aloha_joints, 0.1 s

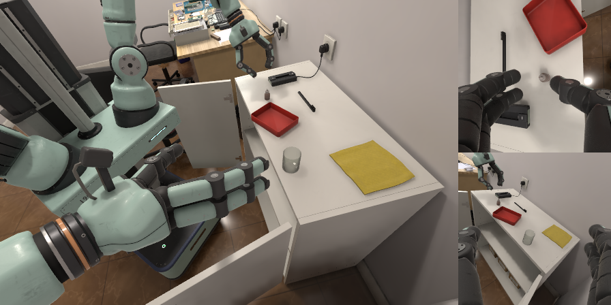R joints -7 30 -12 98 41 81 -71, 620 -28 1106, 9 94 -33, 97 -2 22, 152, tips 0 -92 177, 15 90 178, -15 90 178. L joints 60 -1 7 128 29 29 -52, 405 542 942, 51 -4 -86, -63 -70 -34, 41, tips 0 34 176, 15 -29 177, -15 -29 177. Torso joints 461. Camera 795 -165 1362, -45 49 -74, 83 55 -14
[1.052, -0.016, 0.126, 2.235, 0.499, 0.514, -0.901, 0.27, 0.000, 0.034, 0.176, 0.015, -0.029, 0.177, -0.015, -0.029, 0.177, -0.121, 0.524, -0.207, 1.718, 0.721, 1.409, -1.234, 1.00, 0.000, -0.092, 0.177, 0.015, 0.090, 0.178, -0.015, 0.090, 0.178, 0.461]

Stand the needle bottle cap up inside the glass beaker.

[1.030, 0.009, 0.144, 2.260, 0.459, 0.407, -0.844, 0.27, 0.000, 0.033, 0.177, 0.015, -0.032, 0.178, -0.015, -0.032, 0.178, -0.121, 0.524, -0.207, 1.718, 0.721, 1.410, -1.234, 1.00, 0.000, -0.092, 0.177, 0.015, 0.090, 0.178, -0.015, 0.090, 0.178, 0.461]
